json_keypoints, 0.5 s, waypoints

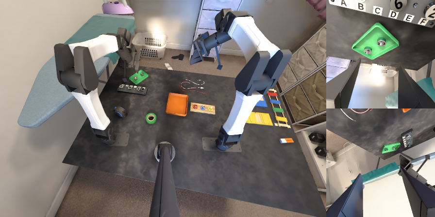R 470 -140 946, 18 73 -65, -91 38 17, 75. L 477 237 839, 45 -4 -89, 12 99 1, 75. Camera -94 3 1368, 50 3 -87, 5 -100 0
{"right": {"points": [447.5, -228.0, 1024.0, 512.8, -157.9, 937.5, 426.4, -121.9, 953.6]}, "left": {"points": [423.0, 241.7, 946.0, 482.8, 283.8, 839.8, 471.8, 189.7, 838.5]}}

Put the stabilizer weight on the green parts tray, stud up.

{"done": true}
